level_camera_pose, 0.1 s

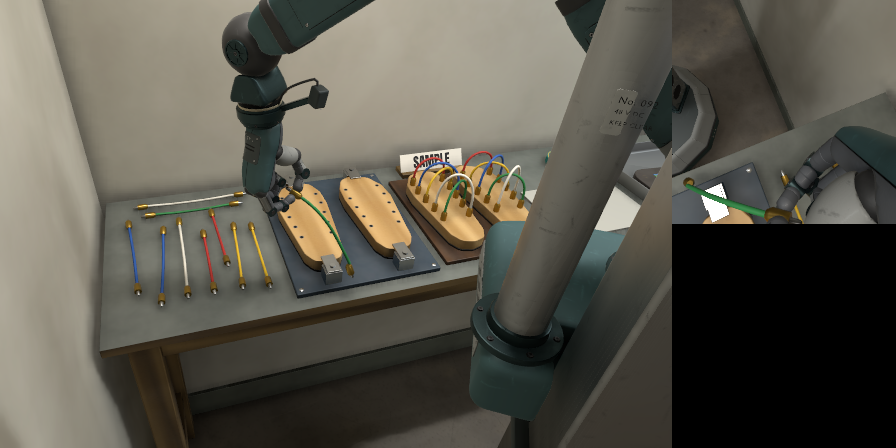R -36 445 638, 50 77 39, -52 63 -58, 1, tips 18 34 106, 19 56 108, 6 45 62. Base. Camera 612, 4 61 79, 100 -6 0
R491611409550577539448563442001t500500500i500500500m500500500 B500500500

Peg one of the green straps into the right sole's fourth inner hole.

R493611411549576542462562431000t500504497i501494497
